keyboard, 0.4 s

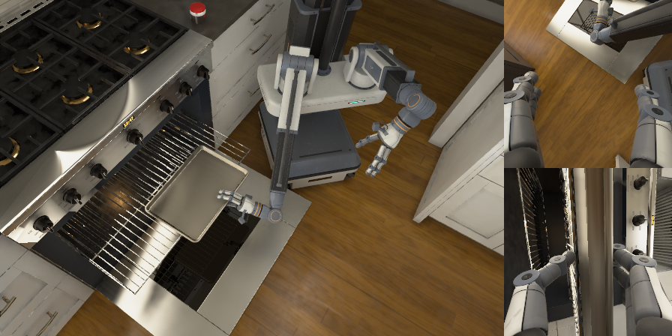R -84 1296 645, -94 -26 22, 23 -96 -15, 26, tips 0 -26 145, 12 18 146, -12 18 146. L 436 1003 659, -51 82 -27, -4 29 96, 126, tips 0 75 145, 12 -74 147, -12 -74 147. Camera 1805, 3 85 52, 100 -4 0

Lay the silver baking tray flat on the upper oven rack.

R> z46 thumb 0 -7 1 index 0 14 0 middle 0 14 0
